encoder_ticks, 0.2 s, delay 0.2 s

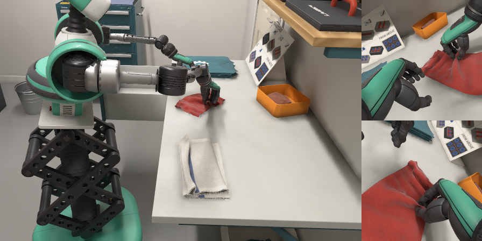R joints 92 10 -102 69 71 -42 33, 599 93 821, -2 1 -100, 80 60 -1, 0, tips 15 37 125, 20 51 126, 4 51 125, -13 47 122, -28 48 109. L joints 48 70 -47 111 64 -46 31, 544 241 881, 8 -24 -97, -97 19 -13, 46, tips 15 -16 124, 21 -77 126, 4 -77 125, -12 -78 122, -27 -80 109. Torso joints 221. Base. Camera 106 -1181 1520, 24 83 -51, 96 -26 2
3099,2164,886,2834,2852,1568,2424,0,15,37,125,20,51,126,4,51,125,-13,47,122,-28,48,109,2597,2842,1517,3315,2776,1526,2405,46,15,-16,124,21,-77,126,4,-77,125,-12,-78,122,-27,-80,109,221,0,0,2048

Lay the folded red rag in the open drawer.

3040,2205,987,2787,3052,1593,2198,0,22,81,98,18,26,113,5,39,118,-13,47,122,-28,49,109,2614,2787,1503,3326,2657,1441,2522,46,15,-16,124,21,-77,126,4,-77,125,-12,-78,122,-27,-80,109,222,0,0,2048
